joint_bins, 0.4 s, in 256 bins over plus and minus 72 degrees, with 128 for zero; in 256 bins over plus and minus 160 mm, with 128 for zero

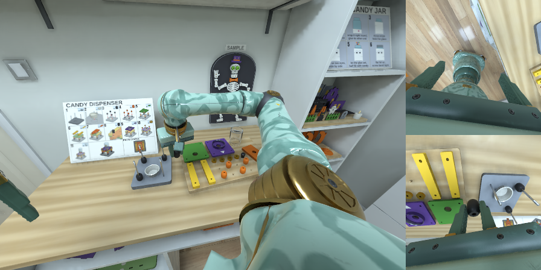R joints 124 78 -104 127 120 -111 -64, 434 -373 152, 22 -13 -97, 54 84 0, 25. L joints 141 15 -101 98 161 -105 111, 412 18 285, 0 0 -100, 0 -100 0, 110. Torso joints 262. Base. Head -60 32. Camera 144 -78 479, 43 -73 -53, -86 -51 0

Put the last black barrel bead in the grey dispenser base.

123 124 132 131 110 140 110 38 128 128 128 128 128 128 128 255 128 128 128 128 128 128
